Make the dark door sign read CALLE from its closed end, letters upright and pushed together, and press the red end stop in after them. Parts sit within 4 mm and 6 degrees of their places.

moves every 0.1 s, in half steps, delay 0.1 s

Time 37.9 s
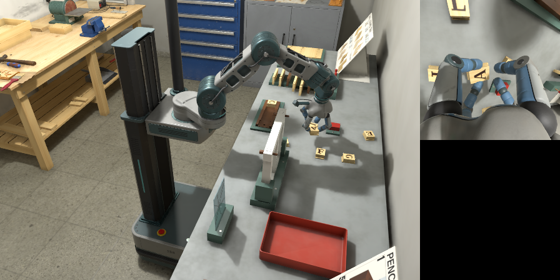C537 R607722573497596529562479575039t500466656i525500653m500524654r464500657e548624548

R414498563497426499500e472488532
R399498549497426499500e455478527
R388500541496428497500
R383500540497430499500
R382500538497436499500
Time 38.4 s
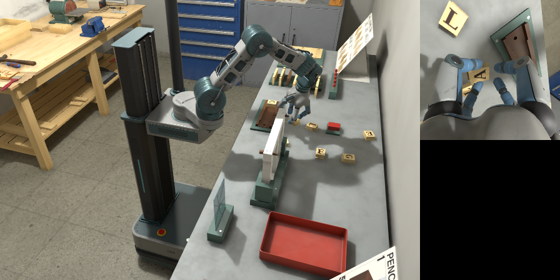C537 R580722588482597518500481598039t500466656i525500653m500524654r464500657e536618556

R385504536497444499500
R400512530499456498500
R427524522500470500500t500506499r512501496
R457522512500482500500
R482512505
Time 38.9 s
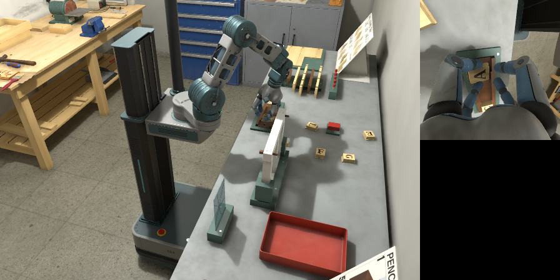C537 R555725596477597508459483590039t500465657i525500653m500524654r464500657e525614561

hold
R500500500499500503500
hold
hold
R503508501502502495500
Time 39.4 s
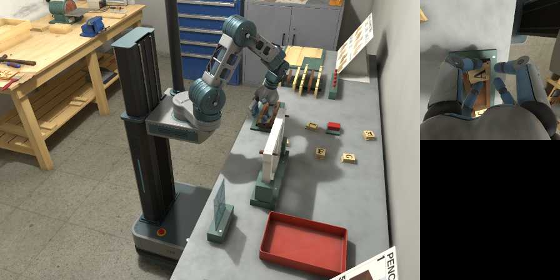C537 R554726596477597508458483589039t500465657i525500653m500524654r464500657e525614561

R503516501504504491500
R503518501503504494500
R502516499
R500510500502500504500
R500504500505500509500
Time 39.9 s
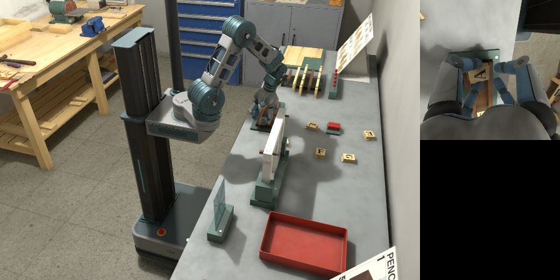C537 R554730596480598510459483590040t500465657i525500653m500524654r464500657e526615561

R502504499505500513500
R505506497506500515500
R505508497506500515500
R505506497504500511500
R504504498
